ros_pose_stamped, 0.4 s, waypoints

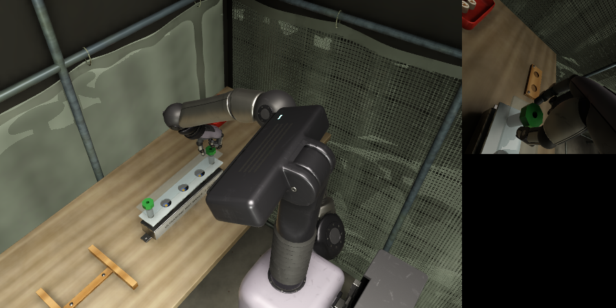R 491 -297 128, 0 0 -100, -37 -93 0, 25, tips 12 13 104, 13 65 106, 5 37 54, -9 35 49. Base. Camera -101 347 977, 44 -55 -71, -79 -62 -1
pose: {position: {x: 0.4914, y: -0.2966, z: 0.1277}, orientation: {x: -0.982, y: 0.189, z: 0.000, w: 0.000}}
gripper: {position: 0.0250}
thumb: {thumb_x: 0.0119, thumb_y: 0.0133, thumb_z: 0.1043}
index: {index_x: 0.0128, index_y: 0.0650, index_z: 0.1055}
middle: {middle_x: 0.0053, middle_y: 0.0369, middle_z: 0.0544}
ring: {ring_x: -0.0090, ring_y: 0.0351, ring_z: 0.0486}
base: {forward: 0.0000, left: 0.0000, turn_left: 0.000}

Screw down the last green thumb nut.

pose: {position: {x: 0.4904, y: -0.2957, z: 0.1279}, orientation: {x: -0.954, y: -0.299, z: 0.001, w: 0.001}}
gripper: {position: 0.0264}
thumb: {thumb_x: 0.0120, thumb_y: 0.0117, thumb_z: 0.1043}
index: {index_x: 0.0129, index_y: 0.0660, index_z: 0.1055}
middle: {middle_x: 0.0053, middle_y: 0.0364, middle_z: 0.0617}
ring: {ring_x: -0.0088, ring_y: 0.0335, ring_z: 0.0557}
base: {forward: 0.0000, left: 0.0001, turn_left: 0.000}
